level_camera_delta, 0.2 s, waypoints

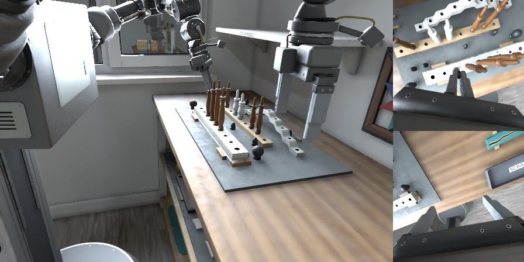R 172 152 410, 0 100 0, 8 0 -100, 110. L 57 240 967, 33 94 -9, -25 0 -97, 8. Base. Camera 1187, 1 41 91, 100 -3 0

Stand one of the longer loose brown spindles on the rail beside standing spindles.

R500500500 L500500500500500500516 B500500500
